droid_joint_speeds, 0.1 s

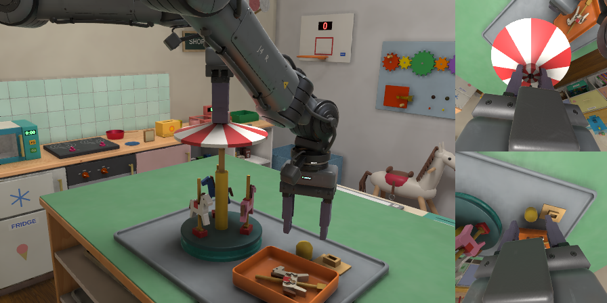R joints -2 -8 -5 62 16 -60 -35, 358 -163 66, 0 0 -100, 43 -90 0, 56. L joints -5 4 -44 103 -7 -96 6, 283 -8 269, 0 0 -100, -71 -71 0, 35. Torso joints 750. Base. Camera -203 -550 398, 66 71 -27, 73 -68 1

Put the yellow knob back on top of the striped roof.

[0.00, 0.00, 0.00, 0.00, 0.00, 0.00, 0.00, 0.40, 0.00, 0.00, 0.00, 0.00, 0.00, 0.00, 0.00, 0.78, 0.000, 0.000, 0.000, 0.00]
